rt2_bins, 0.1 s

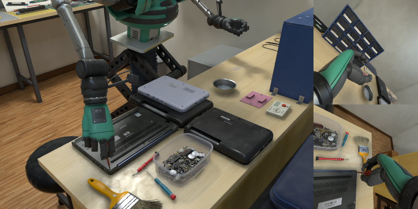R 318 -675 89, -21 7 -98, 74 -64 -20, 10, tips 16 33 124, 25 59 125, 6 57 125, -10 44 56, -22 42 51. L 363 211 207, 37 -93 -2, -93 -36 -3, 42, tips 15 -18 124, 23 -75 126, 6 -75 125, -10 -40 66, -21 -39 60. Base. Camera 765 -1092 584, -47 72 -51, 84 54 -2

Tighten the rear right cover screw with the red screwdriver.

0 128 128 127 128 128 128 253 128 128 128 128 128 128 128 128 128 128 128 128 128 128 128 128 128 128 128 128 128 143 128 128 128 128 128 128 128 128 128 128 128 128 128 128 128 128 128 128
